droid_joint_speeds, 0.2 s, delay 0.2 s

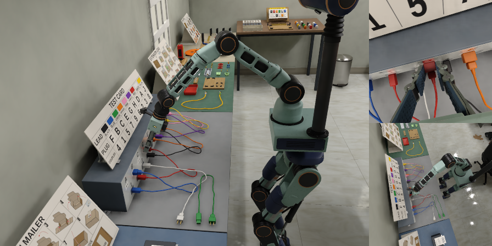R joints -7 46 7 89 -24 23 31, 687 116 123, 41 0 -91, 0 -100 0, 26. Torso joints 388. Base. Camera 260 1380 968, 16 -86 -48, -99 -15 -7

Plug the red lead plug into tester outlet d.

[-0.02, -0.03, -0.02, 0.04, 0.00, -0.02, 0.02, 0.70, 0.000, 0.000, 0.000, 0.00]
